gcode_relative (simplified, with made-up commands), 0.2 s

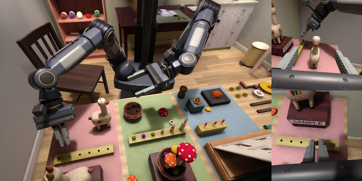R 684 -314 118, 56 22 -80, 37 -93 0, 7. L 508 -74 224, 33 -91 -24, -94 -34 0, 82. Base. Camera 881 -75 591, -69 1 -73, -1 100 2

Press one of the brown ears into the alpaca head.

T1 G91 G1 X-24.3 Y21.4 Z37.3 A0.0 B-0.1 C-0.7 S0.0
